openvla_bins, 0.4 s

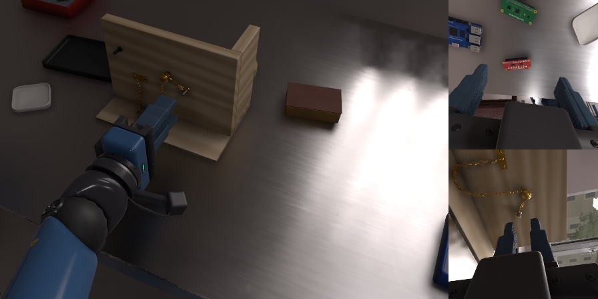R -89 -56 645, 39 -67 63, 6 -67 -74, 22. L -481 -175 665, -5 67 74, 88 38 -28, 94. Base. Camera 532, 5 -67 -74

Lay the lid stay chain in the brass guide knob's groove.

121 138 113 127 128 128 59 128 128 128 128 128 128 255 128 128 128
